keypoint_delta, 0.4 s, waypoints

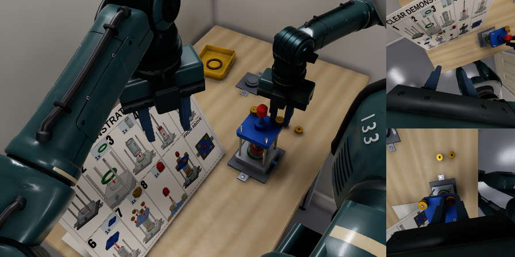R 164 647 573, 0 100 0, 86 0 -52, 22. L -65 406 353, 0 100 1, 94 0 34, 44. Base. Camera 794, -5 76 65, 100 6 0

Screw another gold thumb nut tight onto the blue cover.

R501500500517500489479500511 L500500500 B500500500
